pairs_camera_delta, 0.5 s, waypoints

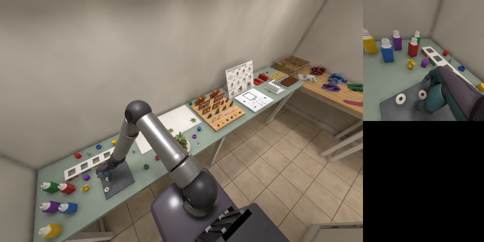R -479 359 795, -11 88 47, -96 -22 19, 34, tips 15 13 125, 15 80 125, 6 43 74, -10 40 66, -22 39 59. Base. Camera 889, 0 -65 -76

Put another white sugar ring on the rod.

position x=+1 y=+6 z=+18 grip=-7 thumb thumb_x=+0 thumb_y=+5 thumb_z=+0 index index_x=+0 index_y=-5 index_z=+0 middle middle_x=+0 middle_y=+0 middle_z=-1 ring ring_x=+0 ring_y=+0 ring_z=+0 little little_x=+1 little_y=+0 little_z=-1
